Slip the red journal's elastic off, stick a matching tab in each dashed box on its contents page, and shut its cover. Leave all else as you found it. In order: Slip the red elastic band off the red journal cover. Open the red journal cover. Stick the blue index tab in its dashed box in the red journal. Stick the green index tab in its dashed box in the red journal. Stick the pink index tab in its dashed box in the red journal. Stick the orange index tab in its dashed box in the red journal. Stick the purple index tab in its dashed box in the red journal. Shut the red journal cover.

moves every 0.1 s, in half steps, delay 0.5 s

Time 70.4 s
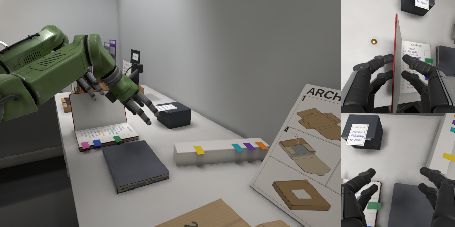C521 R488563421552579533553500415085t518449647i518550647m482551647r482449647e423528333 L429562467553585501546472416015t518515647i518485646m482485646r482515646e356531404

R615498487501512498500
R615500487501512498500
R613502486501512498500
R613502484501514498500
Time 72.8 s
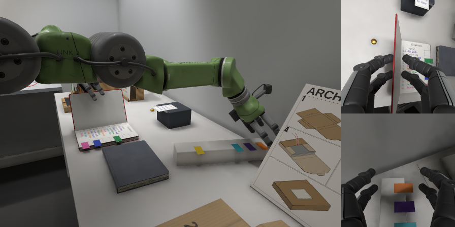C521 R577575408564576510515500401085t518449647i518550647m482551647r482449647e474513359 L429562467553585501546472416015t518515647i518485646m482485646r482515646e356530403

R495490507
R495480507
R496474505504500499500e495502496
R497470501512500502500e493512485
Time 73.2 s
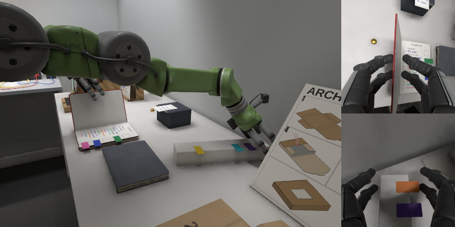C521 R577582410563577509515500401085t518449647i518550647m482551647r482449647e476513361 L430562467553585501546472416015t518515647i518485646m482485646r482515646e355530403

R498474495514500503500e494512481
R498484493510500501500e496506486
R499496491t500506500i500496500m500495500r500504500 Le503504503
R501498492
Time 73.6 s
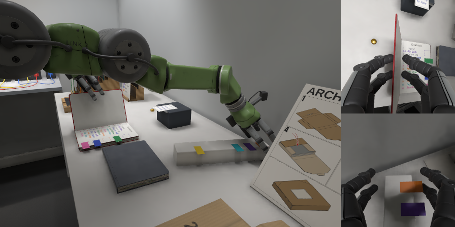C521 R577579411563577510515501401085t518449647i518550647m482551647r482449647e475512362 L429562467553585501546472416015t518515647i518485646m482485646r482515646e355529403

R498500493t500506500m500495500r500504500
R498498493503500499500t500502500i500496500m500495500r500505500
R499498491t500506500i500496500m500495500
R499496491502500501500t500506500i500496500m500495500r500505500
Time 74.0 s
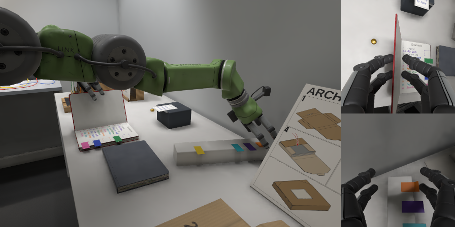C521 R577576410562577516515509401081t518452647i518549647m482549647r482450647e474515358 L429562467553585501546472416015t518515647i518485646m482485646r482515646e355529403

R499498491502500501500t500508500i500495500m500495500r500505500
R499500491t500504500i500495500m500495500r500505500
R499498491502500501500t500505500i500495500m500495500r500505500
R499496491t500504500i500495500m500495500r500505500
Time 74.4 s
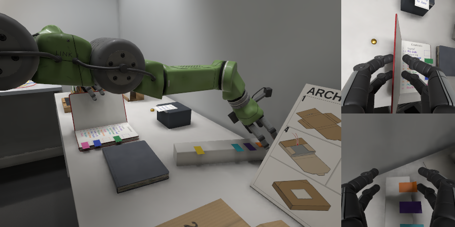C521 R577576409563576517515509402073t518456647i518545647m482545647r482455647e474516357 L429562467553585501546472416015t518515647i518485646m482485646r482515646e355530403

R499498491504500501500t500505500i500495500m500495500r500505500
R498498493t500504500i500495500m500495500r500505500
R498498493503500499500t500505500i500495500m500495500r500505500
R498498493t500504500i500495500m500495500r500505500
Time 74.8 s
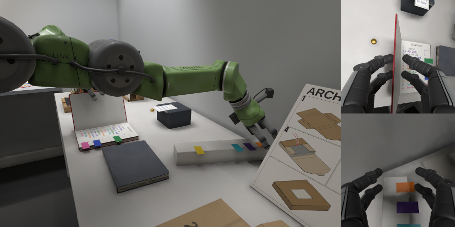C521 R577576408562576518515511402059t518464647i518539647m482539647r482461647e473517356 L429562467553585501546472416015t518515647i518485646m482485646r482515646e355530403

R499498491t500505500i500494500m500495500r500505500
R499498491498500499500t500504500i500494500m500495500r500505500
R498500493t500506500i500494500m500495500r500506500
R500500494498500499500i500494500m500495500r500506500
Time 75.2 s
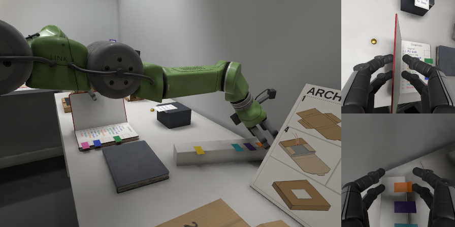C521 R577576406562576519515513402048t518470647i518534647m482534647r482466647e473518354 L429562467553585501546472416015t518515647i518485646m482485646r482515646e355530403

R500500494496500499500t500506500i500494500m500494500r500506500
R498498493496500501500i500494500m500494500r500506500
R498498493496500501500t500505500i500494500m500494500r500506500
R498498493496500499500t500504500i500494500m500494500r500506500
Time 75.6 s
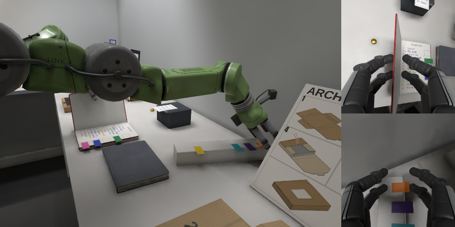C521 R578576405562576519515512402037t518475647i518528647m482530647r482471647e473518354 L429562467553585501546472416015t518515647i518485646m482485646r482515646e355530403

R498500493494500498500t500504500i500494500m500494500r500506500
R498498495492500497500m500494500r500505500
R499498496492500499500t500502499i500497499m500497499r500503499
R499500497490500499500t500505498i500492497m500492497r500508497
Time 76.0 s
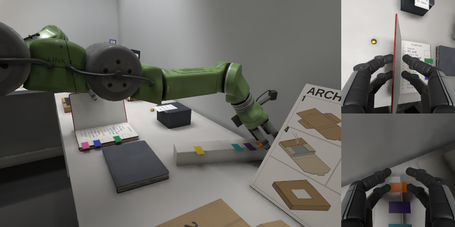C521 R578576404562577516515509402024t518481647i518521647m482523647r482478647e473518354 L429562467553585501546472416015t518515647i518485646m482485646r482515646e355530403

R498500499490500499500t500501500i500499500m500497500r500501500
Rt500499501
Rm500501501
hold
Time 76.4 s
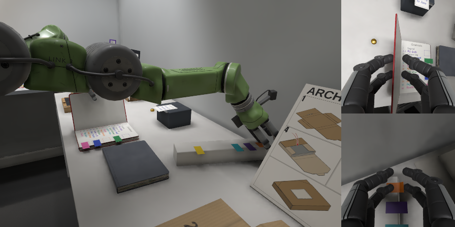C521 R578577403563577513515504401015t518485647i518516647m482518647r482484647e473518355 L429562467553585501546472416015t518515647i518485646m482485646r482515646e355530403

Rt500505500i500495500m500495500r500505500
Rr500505500
Rt500506500i500494500m500495500r500505500
Rt500505500i500494500m500494500r500505500
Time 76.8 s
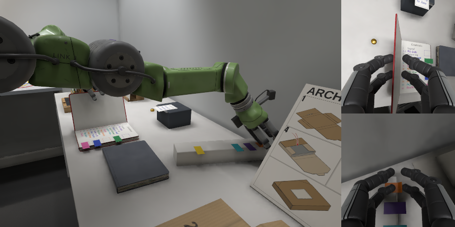C521 R578577402563577509515499401013t518486647i518514647m482515647r482486646e474517356 L429562467553585501546472416015t518515647i518485646m482485646r482515646e355530403

Rt500505500i500494500m500494500r500505500
Rt500504500m500494500r500505500
R497490501t500503498i500496498m500496498r500503498
R496478505t500503498i500495497m500496497r500504497
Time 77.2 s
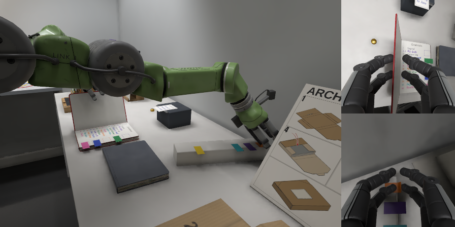C521 R578577402563577509515499401004t518490647i518510647m482511647r482490647e474517356 L429562467553585501546472416015t518515647i518485646m482485646r482515646e355530403

R497466509
R495462507r500504498
R497460503
R497460497
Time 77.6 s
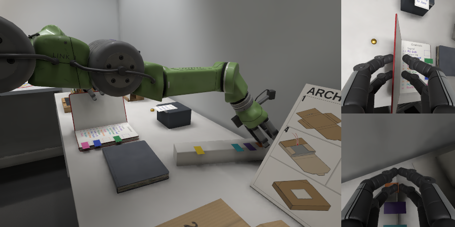C521 R578576403563577509515499401000t518494647i518507648m482507648r482493647e474517356 L429562467553585501546472416015t518515647i518485646m482485646r482515646e355530403

R498468495
R499484496
hold
hold
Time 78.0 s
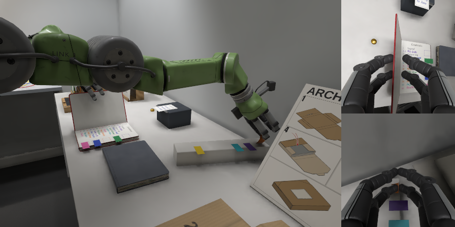C521 R578569404563577509515500401000t518494647i518506647m482507646r482493646e473514357 L429562467553585501546472416015t518515647i518485646m482485646r482515646e355530403

hold
hold
R496496499
R496496501
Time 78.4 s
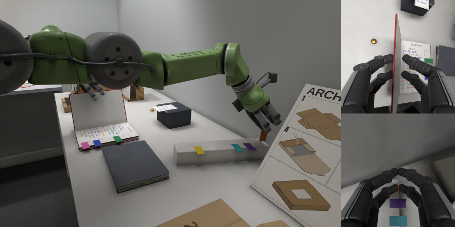C521 R578565404563577509515500401000t518494647i518506647m482507646r482493646e473513356 L429562467553585501546472416015t518515647i518485646m482485646r482515646e355530403

hold
Ri500496498
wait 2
L499498497
Rt500502499 L501498496 B500501500
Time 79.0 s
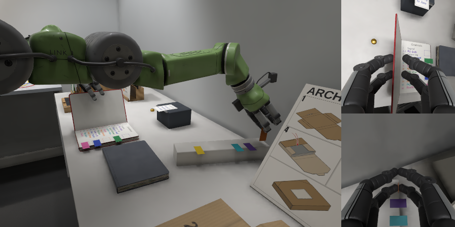C521 R578565404563577509515499401000t518494647i518506647m482507646r482493646e473513356 L429562467553585501546472416015t518515647i518485646m482485646r482515646e355530403

L504498495 B500503500
L506500494 B499506499
L506500494 B499508499
L507498492 B498509499
L510498489 B498510499
L513500486 B498511498
L516500484 B498513498
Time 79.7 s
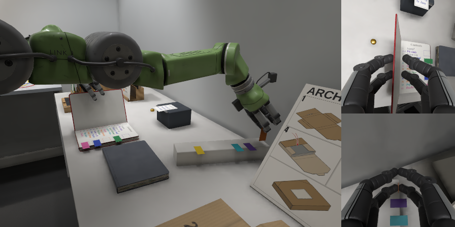C521 R577565404563577509515500401000t518493647i518506646m482507646r482493646e472513357 L430562466553585501546472416015t518515647i518485646m482485646r482515646e355530404

L519498483500498500500 B498514498
L518498485 B498515498
L519498483 B498515498
L521500482 B498516498
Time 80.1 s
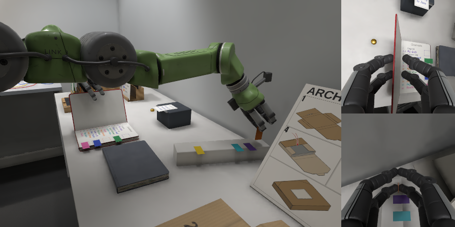C521 R574565406563577509515500401000t518493647i518506646m482507646r482493646e469513359 L429562466553585501546472415015t518515647i518485646m482485646r482515646e352530406

L521498482 B498516498
L521498482 B497516498
L521498482 B497516498
L519500481501498498500 B497516498
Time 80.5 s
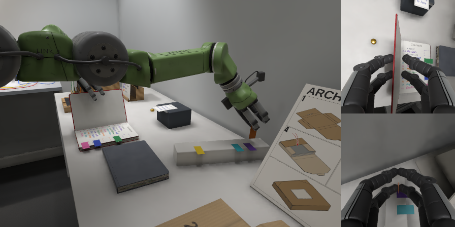C521 R570565409563577509514500401000t518493647i518506646m482507646r482493646e464513362 L430562467553585501546473416015t518515647i518485646m482485646r482515646e348530409

L519498483 B498516498
Rt500502498 L519500483 B498515498
L518498485 B498514498
L516500484 B498512498
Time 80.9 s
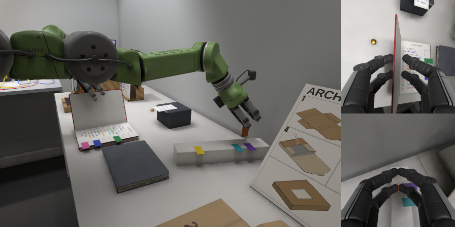C521 R564565412563577508513499401000t518493647i518506646m482507646r482493646e458513366 L430562466553585501545473415015t518515647i518485646m482485646r482515646e344530413

Rt500502499i500497498 L513498486 B498512498
L511498487500498500500 B499510498
L510498489 B499509499
L509500493 B499507499
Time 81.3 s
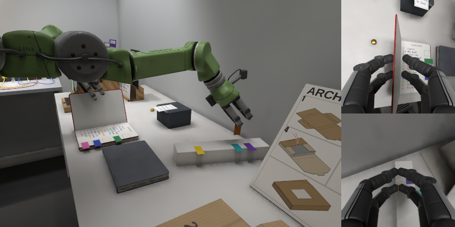C521 R559565414563577508513499401000t518493646i518506646m482507646r482493646e453513369 L430562467554584501546472415015t518515647i518485646m482485646r482515646e340530417

L506500494 B499505499
L502498494 B499503500
hold
hold
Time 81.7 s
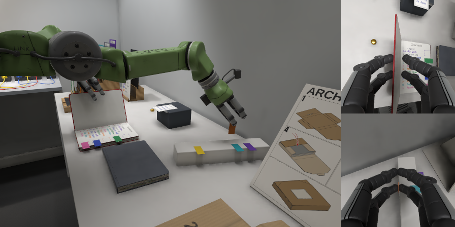C521 R556565416563577507512499401000t518493646i518506646m482507646r482493646e450513372 L430562467553584501546472415015t518515647i518485646m482485646r482515646e338530419

hold
hold
hold
hold
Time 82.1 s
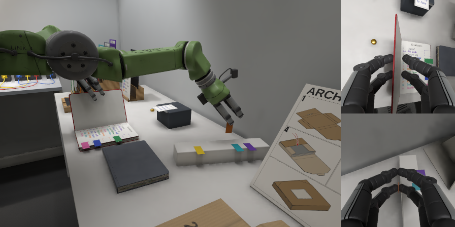C521 R554565417563577507512499401000t518493646i518506646m482507646r482493646e448513372 L429562467553585501546472415015t518515647i518485646m482485646r482515646e337530420

R484490499504496501500
R469482498506492502500
R446484498507490505500
R425488502507490505500i500496499
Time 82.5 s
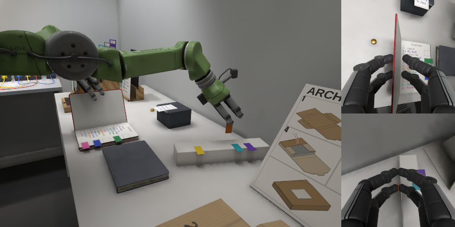C521 R555565417563577507512500401000t518493646i518506646m482507646r482493646e448513372 L429562467553585501546472415015t518515647i518485646m482485646r482515646e337530420

R405492505507490505500
R394496508508490503500
R388500512508492503500
R386502511505492504500t500503499
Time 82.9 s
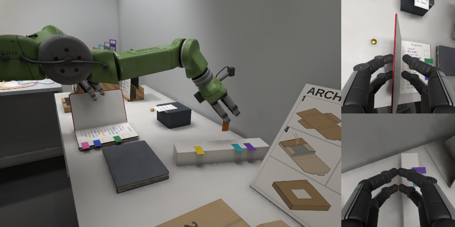C521 R548563417562578513517503401000t518493646i518506646m482507646r482493646e443517369 L429562467553585501546472415015t518515647i518485646m482485646r482515646e337530420

R386504511505492504500
R386508511505492504500
R388510512505494504500
R388510512506494502500
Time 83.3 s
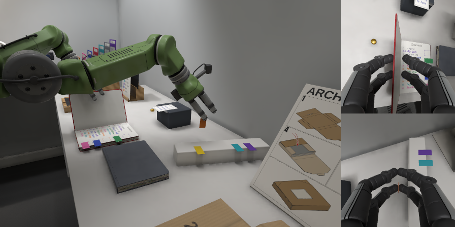C521 R527562419559578522524509403000t518493646i518506646m482507646r482493646e427525362 L429562467553585501546472415015t518515647i518485646m482485646r482515646e337530420

R388512512506492502500
R387514514506492502500
R387518514507492505500
R388520512507492505500
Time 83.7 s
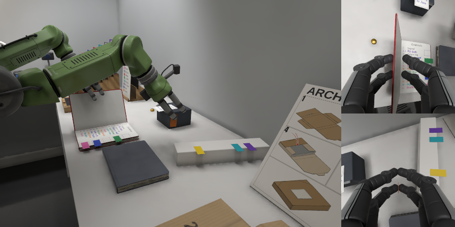C521 R503563422557578528528513405000t518493646i518506646m482507646r482493646e411530355 L429562467553585501546472415015t518515647i518485646m482485646r482515646e337530420

R390522511508492503500
R392526511508490503500t500502499
R404530509508490503500
R421532509508490501500i500497498
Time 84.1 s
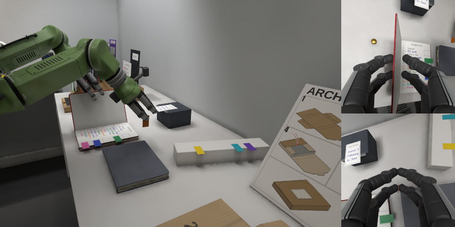C521 R477566425553577535534518408000t518493646i518506646m482507646r482493646e397533345 L429562467553584501546472415015t518515647i518485646m482485646r482515646e337530420

R446534504508490501500
R468528502508492503500
R484516499506494502500
hold
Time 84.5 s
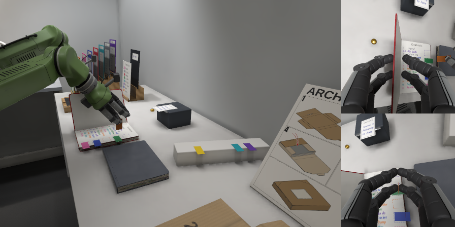C521 R457571428551576541539523411000t518493646i518506646m482507646r482493646e389534335 L429562467554584501546472415015t518515647i518485646m482485646r482515646e337530420

R499500497500500500500
hold
hold
hold
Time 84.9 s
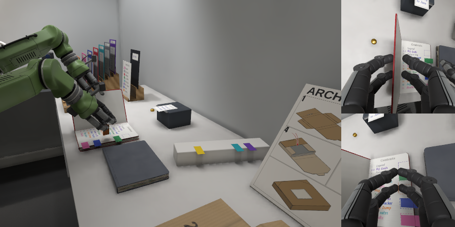C521 R449576429548574548544528415000t518493646i518506646m482507646r482493646e387535329 L429562467553584501546472415015t518515647i518485646m482485646r482515646e337530420

hold
R499508496496500499500
R502516494493500495500
R504516489489500494500
R505512485486500491500i500496499
R505514485482500490500
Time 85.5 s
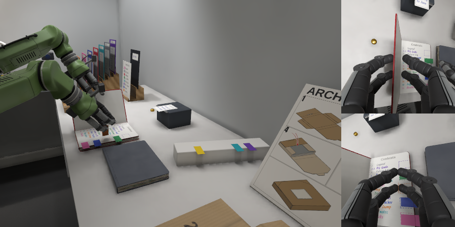C521 R449577429548574548544527414000t518493646i518506646m482507646r482493646e387536329 L429562467554584501546472415015t518515647i518485646m482485646r482515646e337530420

R503516491481500489500
R502516494482500492500
R499516496486500493500
R499512497489500494500
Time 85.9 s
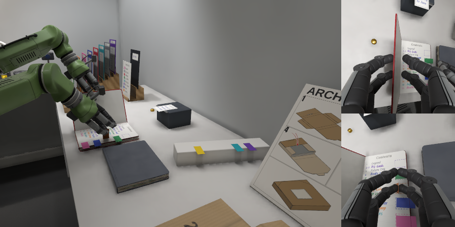C521 R450580426551575542545519413000t518493646i518506646m482507646r482493646e387536329 L429562467553584501546472415015t518515647i518485646m482485646r482515646e337530420

R498508499491500495500
R498514499
R499522497
R499516497
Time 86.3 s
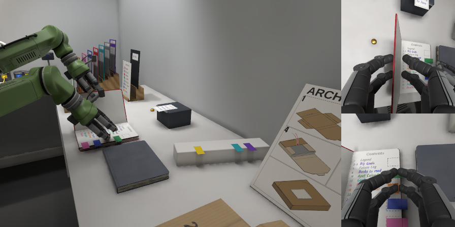C521 R451584425556576533546505411000t518493646i518506646m482507646r482493646e389537332 L429562467553584501546472415015t518515647i518485646m482485646r482515646e337530420

Rm500496499
hold
hold
R500512494t500501500i500499499m500498499r500501500
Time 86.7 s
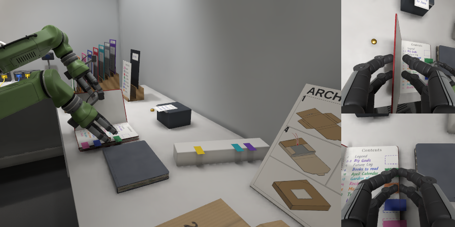C521 R451586425557576530546500411000t518493646i518506646m482507646r482494645e390537334 L429562467554584501546472415015t518515647i518485646m482485646r482515646e337530420

R501514492t500493500i500507500m500506500r500493501
R503514491t500484501i500516501m500514501r500484502
R504512489t500482501i500519501m500517501r500481502
R503512486m500517501r500479503
R503510486t500495500i500507500m500518501r500477505
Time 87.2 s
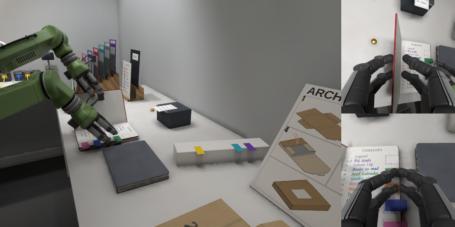C521 R451586425557576530546501411000t518493646i518506646m482508646r482494645e390537334 L429562467554584501546472415015t518515647i518485646m482485646r482515646e337530420

R502508488m500519502r500475506
R502506488m500516502r500473507
R501508490m500501501r500474507
R503510491r500477505
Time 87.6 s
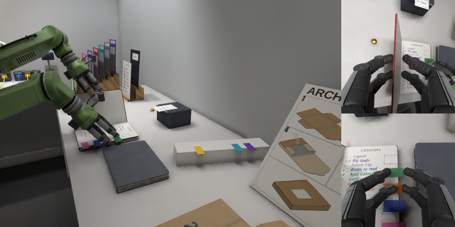C521 R452587424557576530546501411032t518476647i518523647m482514645r482490641e389538333 L429562467554584501546472415015t518515647i518485646m482485646r482515646e337530420

R503512492m500498501r500479505
R504510495m500499500r500480504
R504508495r500481504
R504506495m500501500
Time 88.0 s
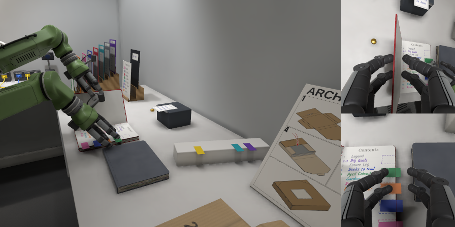C521 R453586422557576530546501411034t518475647i518525647m482527647r482477645e389537332 L429562466554584501546472415015t518515647i518485646m482485646r482515646e337530420

R502504494m500502500r500485503
R502500494r500488503
R501496496m500504501r500491502
R499490502498500499500r500495501
